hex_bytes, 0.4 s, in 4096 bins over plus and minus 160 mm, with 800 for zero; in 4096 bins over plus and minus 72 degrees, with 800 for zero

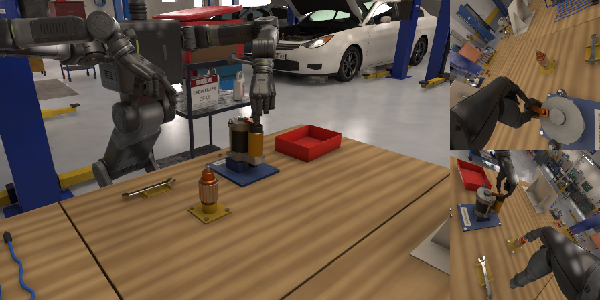R -197 231 873, 0 100 0, 97 0 -23, 94, tips 15 -8 124, 24 101 126, 7 102 125, -10 40 66, -21 39 59. L 92 313 990, 0 100 1, 14 -1 99, 10, tips 12 -29 124, 15 -65 126, 6 -43 74, -10 -40 66, -21 -39 59. Base. Camera 1312, -1 39 92, 100 2 0

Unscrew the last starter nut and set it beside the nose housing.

7FA7FF80280080080003E8008008008008008008008008008008008008008008008017F97F58027FFC22E4782E7FA801800800800800800800800800800800800800800800800
